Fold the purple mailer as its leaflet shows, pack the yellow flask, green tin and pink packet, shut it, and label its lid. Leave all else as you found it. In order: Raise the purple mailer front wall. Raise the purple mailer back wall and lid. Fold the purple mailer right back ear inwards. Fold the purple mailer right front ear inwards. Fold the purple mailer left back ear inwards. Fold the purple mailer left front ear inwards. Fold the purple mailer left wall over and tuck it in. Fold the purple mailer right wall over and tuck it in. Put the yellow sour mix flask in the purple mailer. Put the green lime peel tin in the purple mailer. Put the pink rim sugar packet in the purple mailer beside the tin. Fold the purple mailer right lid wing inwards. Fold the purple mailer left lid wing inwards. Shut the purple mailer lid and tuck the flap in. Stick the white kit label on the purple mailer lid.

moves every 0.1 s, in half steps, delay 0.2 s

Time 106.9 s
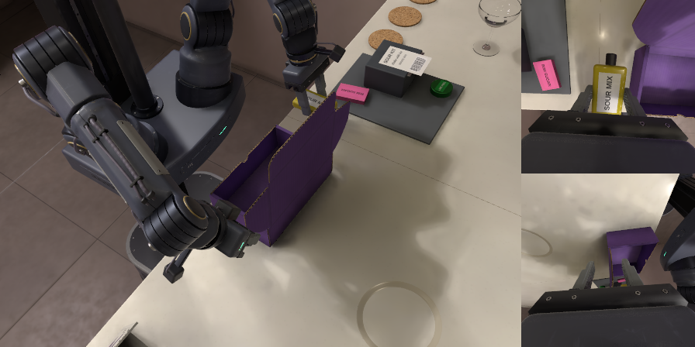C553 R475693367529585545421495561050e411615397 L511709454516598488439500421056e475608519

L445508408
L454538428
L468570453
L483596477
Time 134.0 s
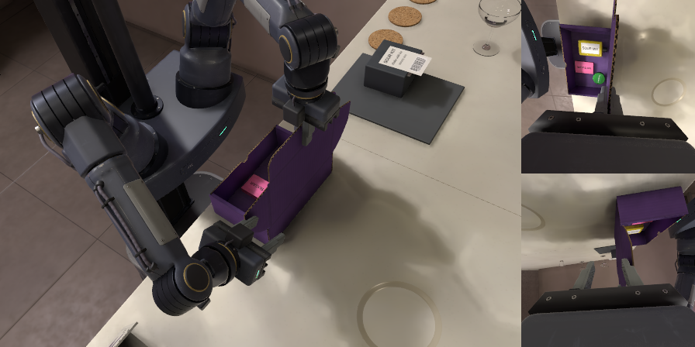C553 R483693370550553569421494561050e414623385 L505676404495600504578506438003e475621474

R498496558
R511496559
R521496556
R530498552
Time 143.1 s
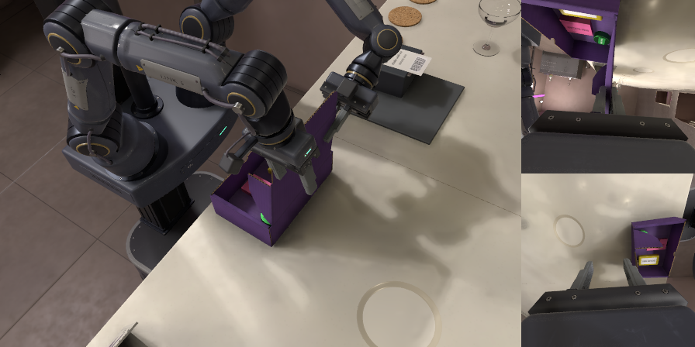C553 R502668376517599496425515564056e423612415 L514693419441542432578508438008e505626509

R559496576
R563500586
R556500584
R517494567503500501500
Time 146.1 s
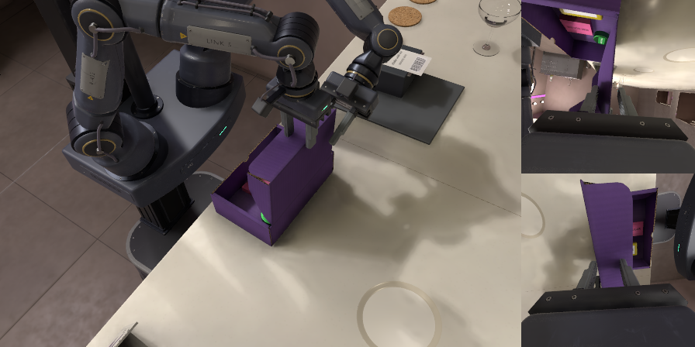C553 R503681409500600500423500564042e427611427 L514693419440542432577508437036e505625509

L574502548
L565518508499506498500
L543546478497514497500
R491506504500498500500 L517574464497524497500
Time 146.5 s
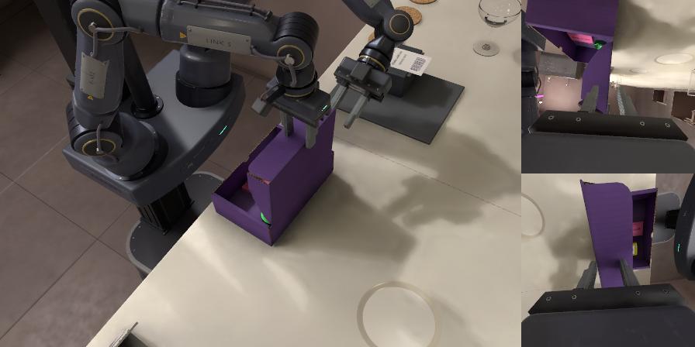C553 R503681409500600500423500564042e427611427 L527693430442542431578507438035e509629512

R474510516499494498500 L497592460496532495500
R462518524 L483600462495536494500
R458524528496496495500 L472600462493534494500
R456528529496498495500 L456588461497526497500
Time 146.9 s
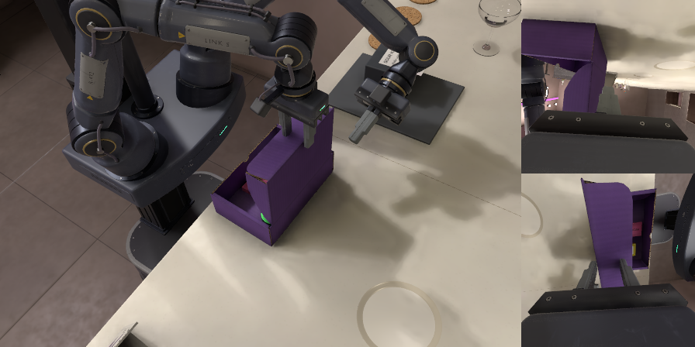C553 R500682412500600500421500562042e423610427 L530709423431542442565503424000e520647499

R456528529495500494500 L432568456499512498500
R459530525494500492504 L426542468
R462534524491500491500 L445518494
R468540521491500491504 L472502511
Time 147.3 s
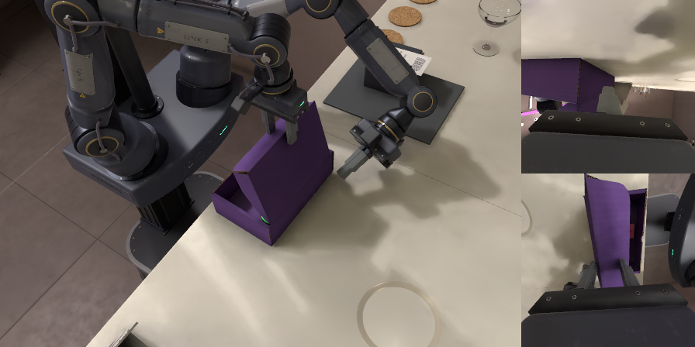C553 R492687418504600497421505561042e413606428 L520726415423542452553500415000e521655490

R472544520491500489500
R474548516490500487500
R477550513490500487500
R481546511489500485507
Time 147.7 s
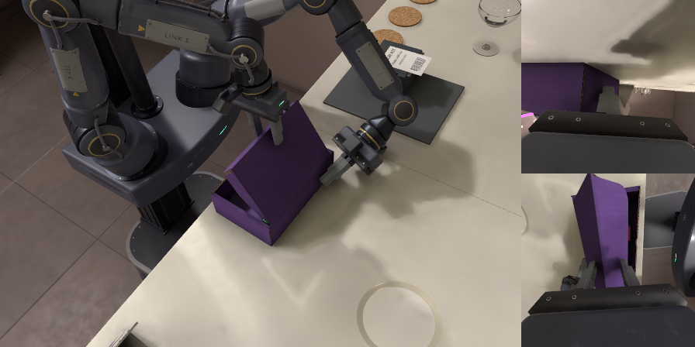C553 R485696423513599490422516560043e407605430 L514728416423542452553500415000e521653491

R484544509488500483500
R490532507490500487500
R495516502495500494497
hold
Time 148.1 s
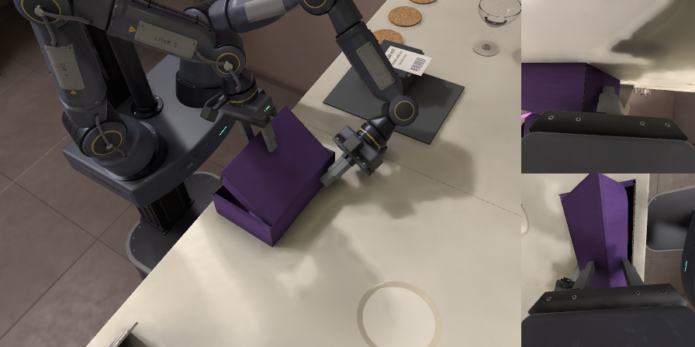C553 R482704425523596483424528559052e404604433 L515728416423542452553500415000e521653491

hold
hold
hold
hold
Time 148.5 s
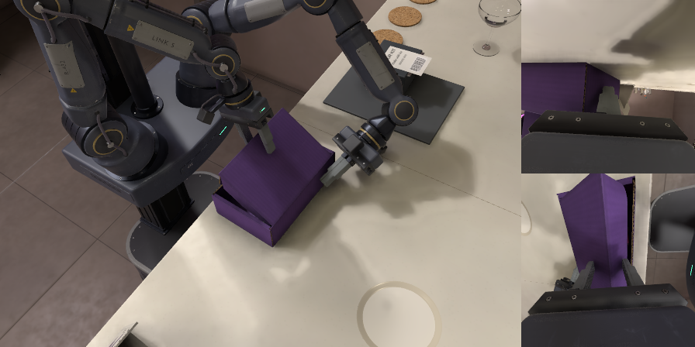C553 R482704425523596482424529558051e404604433 L515728416423542452554500416000e521653491

hold
hold
L496498500
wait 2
R497514499496500495500
R493528499492500493504
R493534499491500491500
R497532497494500492509
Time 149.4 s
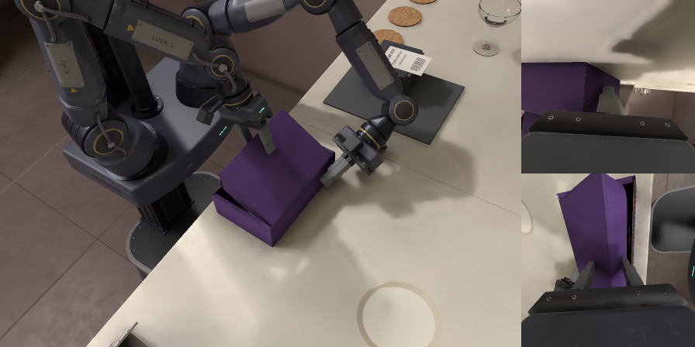C553 R481707426526594480425533557051e404604435 L514728415424543451554500416000e521653491

R499530498495500494500
R499528498499500498516
R489516505507502510500
R482508513516502521500
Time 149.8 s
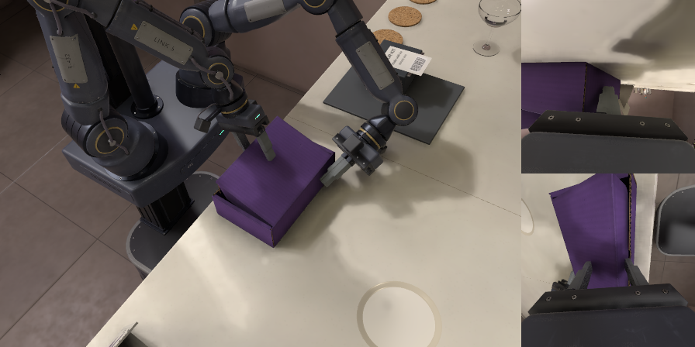C553 R481713426530593477426538556067e406605439 L515727415424542451554500416000e521653491

R482508513522500529500
R488514508525500530500
R495518502524500529500
R498520501522500525500
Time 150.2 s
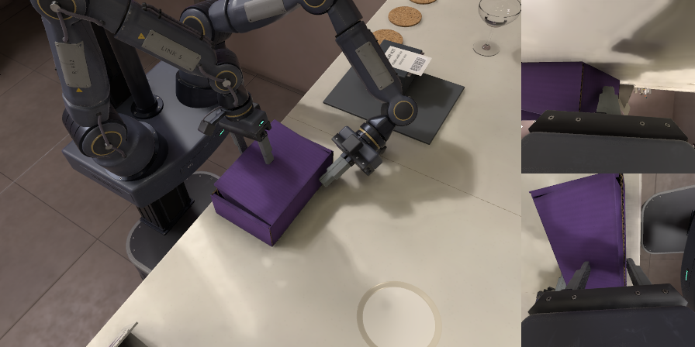C553 R478716428510599492422513561066e412606432 L514727415423542452553500415000e521653491

R498514501515500518500
hold
hold
R498462501 L514494507508504490500
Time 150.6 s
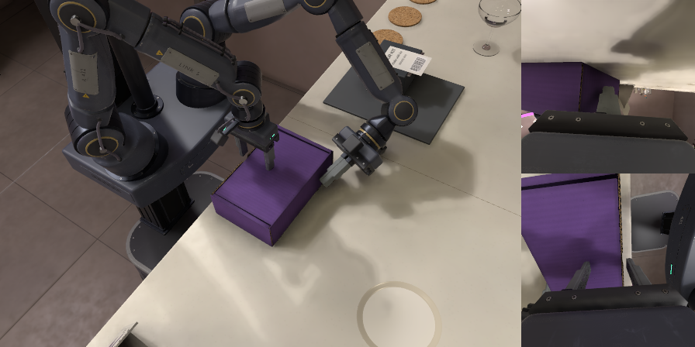C553 R478718428500600500421499561067e419608429 L514728415423542452553500415000e521653491

R496426495 L532488512517508479500
R479414474 L540482515521508473500
R459426448500500500540 L541484519521508473500
R444446429500500500540 L542486525523508472500
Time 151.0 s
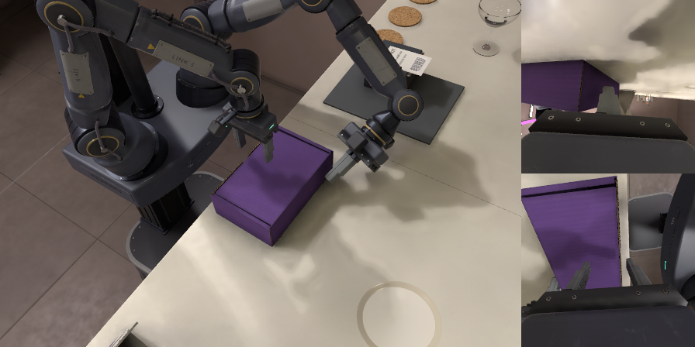C553 R477706426500600500421500561066e410606426 L520726417427555459550502413000e518649489

R438466421500500500540 L542488529523508474500
R433480414498500501540 L544486533523506474500
R434486413498500501540 L544488535523504474540
R434488413498500501528 L544488539524504476540
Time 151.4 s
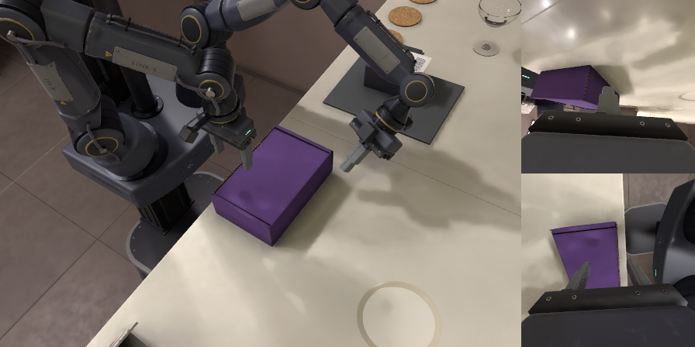C553 R463698407500600500421500561089e394605418 L530723424440576475546508412000e514644486

R434488413 L543490542524506476540
R431488411 L546490547527504477540
R432488412 L546490547527504477533
R434488413 L545492550528504479500
